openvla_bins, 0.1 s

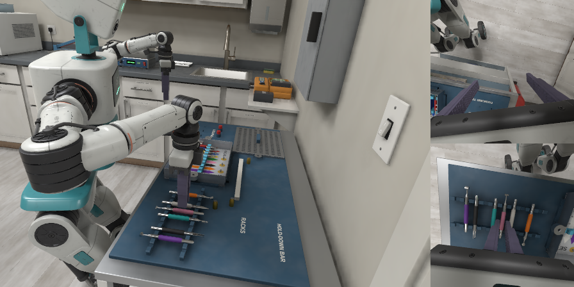R -86 155 762, -7 90 42, 14 -41 90, 15. L -248 -247 1381, -7 91 42, -22 -42 88, 128. Base. Camera 533, 7 -91 -42

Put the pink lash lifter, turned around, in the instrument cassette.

128 131 129 128 128 128 30 128 128 128 128 128 128 255 128 128 128
